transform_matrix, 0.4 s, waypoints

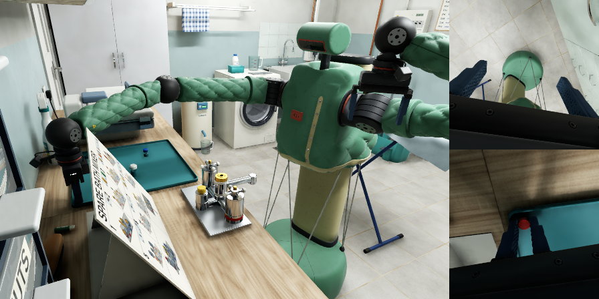R 1048 -215 887, 0 0 -100, -21 -98 0, 19. L 416 362 1157, -1 0 -100, 50 -86 0, 110. Base. Camera 1226 622 1384, -63 -66 -41, -73 68 2
right matrix: 0.978 -0.206 -0.002 1.048 -0.206 -0.978 -0.002 -0.215 -0.002 0.002 -1.000 0.887; gripper: 0.019
left matrix: 0.864 0.503 -0.007 0.416 0.503 -0.864 -0.002 0.362 -0.007 -0.002 -1.000 1.157; gripper: 0.110
base: 0.000 0.000 0.000

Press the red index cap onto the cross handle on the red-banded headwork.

right matrix: 0.978 -0.207 -0.002 1.038 -0.207 -0.978 0.003 -0.228 -0.003 -0.003 -1.000 0.888; gripper: 0.018
left matrix: 0.870 0.492 -0.005 0.416 0.492 -0.870 0.000 0.361 -0.004 -0.002 -1.000 1.157
base: 0.000 0.001 0.000
